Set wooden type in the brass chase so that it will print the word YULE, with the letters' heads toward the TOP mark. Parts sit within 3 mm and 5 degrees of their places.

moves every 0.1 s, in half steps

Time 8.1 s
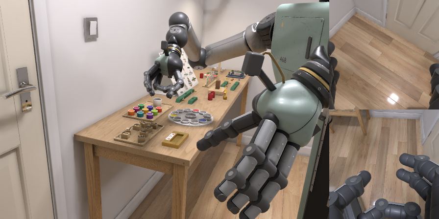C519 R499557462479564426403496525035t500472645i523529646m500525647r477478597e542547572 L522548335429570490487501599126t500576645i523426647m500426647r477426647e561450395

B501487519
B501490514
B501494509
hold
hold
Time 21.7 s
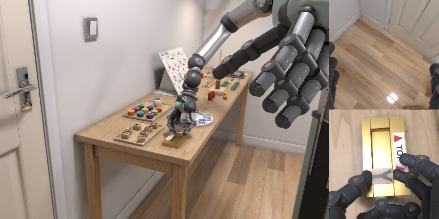C519 R519617530477583449408499540026t500475645i523529646m500519647r477478597e581509605 L526519335429570488484501599126t500576645i523426647m500426647r477426647e563420396

R502500499
hold
hold
Rt500496500m500506500
Rt500493500m500507500
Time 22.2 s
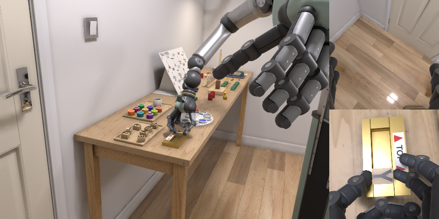C519 R519617530477583449408499540029t500474645i523529646m500521647r477478597e581509605 L526519335429570488484501599126t500576645i523426647m500426647r477426647e563420396

Rt500490499m500506499
Rt500490500m500504500
Rt500494500m500501500
Rt500502500m500499500
Rt500506500m500499500
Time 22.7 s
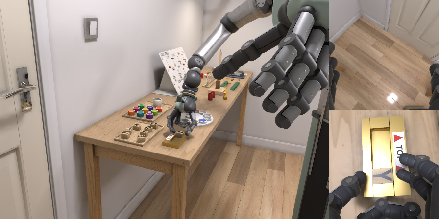C519 R519617530477583449408499540041t500467645i523529646m500525647r477478597e581509605 L526519335429570488484501599126t500576645i523426647m500426647r477426647e563420396

hold
Rt500504500
hold
Rt500502500
Rt500503500
R502498499t500504500
Rt500505500
R502494499t500506499
R502478499
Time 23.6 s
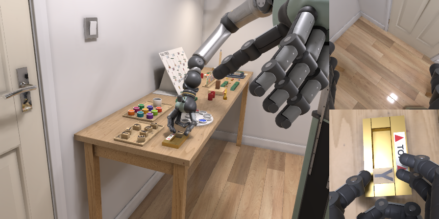C519 R520617530477583449408499540033t500473645i523529646m500525647r477478597e581509605 L526519335429570488484501599126t500576645i523426647m500426647r477426647e563420396

R498462501498498501500t500503499
R489456506492490503500t500498500
R480458509487480504500t500496500
R468468513483470506500
R463482514483464506500
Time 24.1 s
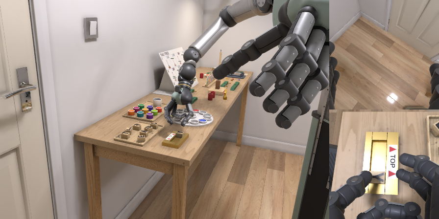C519 R516607531481579441405499530033t500474645i523529646m500525647r477478597e578503606 L526519335429570488484501599126t500576645i523426647m500426647r477426647e563420396

R461492515484462503500
R458496514485460501500
R458498512489458499500
R457498510494456500500
R459500509497458499500
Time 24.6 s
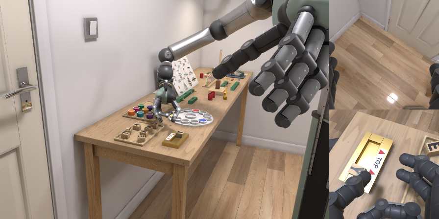C519 R504606536506570428400499490034t500472645i523529646m500525647r477478597e564518595 L526519335429570488484501599126t500576645i523426647m500426647r477426647e563420396

R459500509502458499500
R465498507504464501500
R474498504507470502500
R481500506507474502500
R481500506507474502500
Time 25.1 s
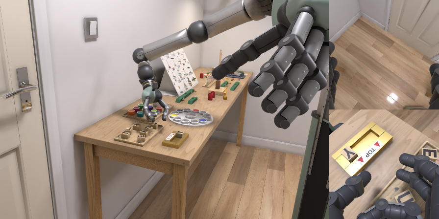C519 R496606537526570434407499463035t500472645i523529646m500525647r477478597e538518575 L525519335429570488484501599126t500576645i523426647m500426647r477426647e564420396

R477500508509476503500
R477500508510476505500e438478415
R477500508513476506500e451482421
R473502509516472510500e461480433
R473504509515468512500e470478447
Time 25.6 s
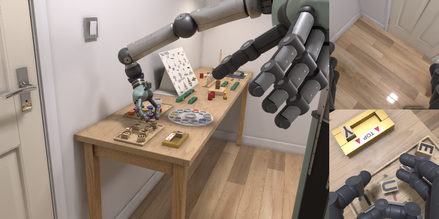C519 R489607540536577447418499443035t500472645i523529646m500525647r477478597e523511555 L525519335429570488484501599126t500576645i523426647m500426647r477426647e564420396

R481510506511472509500e482486459
R491514505510482505500e489496472
R499510503506492504500e496502487
Re501504496
hold
